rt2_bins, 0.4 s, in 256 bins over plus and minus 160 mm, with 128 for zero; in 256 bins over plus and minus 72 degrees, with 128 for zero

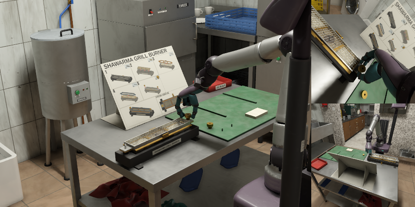R 538 4 90, -2 0 -100, 92 39 -2, 31, tips 15 24 124, 24 69 125, 7 70 125, -10 40 66, -22 39 60. Base. Camera -659 1035 751, 75 -55 -36, -60 -80 -5

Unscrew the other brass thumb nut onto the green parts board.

0 128 128 128 128 128 78 172 128 128 128 127 128 129 128 128 128 128 128 128 128 128 128 128 128 128
